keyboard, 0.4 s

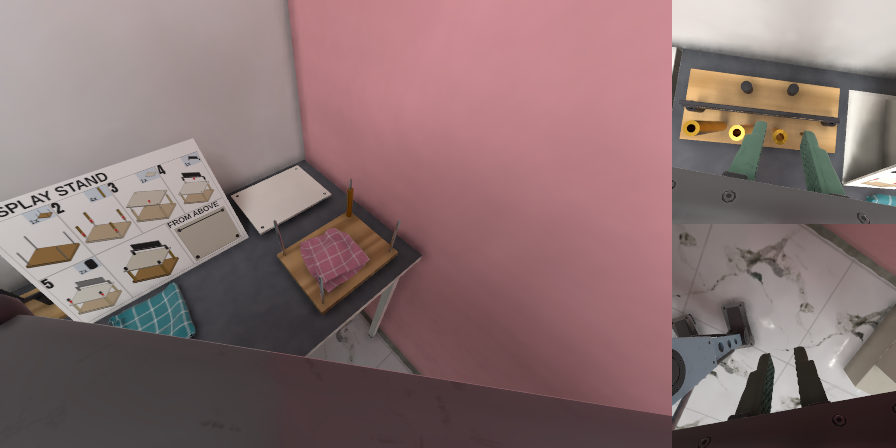R 312 887 -124, 1 100 0, 99 -1 -15, 22. L -758 432 154, -23 90 36, 83 0 55, 36. Base. Head 8 50. Camera 1390, 0 77 64, 100 0 0

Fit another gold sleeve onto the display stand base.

L> f17
